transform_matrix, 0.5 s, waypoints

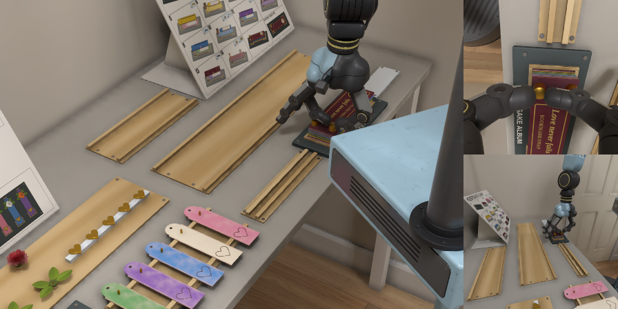R 440 52 52, 2 2 -100, 83 55 3, 8, tips 0 -18 158, 30 100 175, 0 14 160, -30 98 175. Camera -551 719 853, 73 -33 -60, -41 -91 -1
matrix: -0.555 0.831 0.024 0.440 0.832 0.555 0.018 0.052 0.002 0.030 -1.000 0.052; gripper: 0.008; thumb: 0.000 -0.018 0.158; index: 0.030 0.100 0.175; middle: 0.000 0.014 0.160; ring: -0.030 0.098 0.175

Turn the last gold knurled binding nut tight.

matrix: -0.045 0.998 0.036 0.440 0.999 0.045 0.001 0.052 -0.001 0.036 -0.999 0.051; gripper: 0.000; thumb: 0.000 -0.009 0.153; index: 0.030 0.099 0.175; middle: 0.000 0.001 0.153; ring: -0.030 0.094 0.176
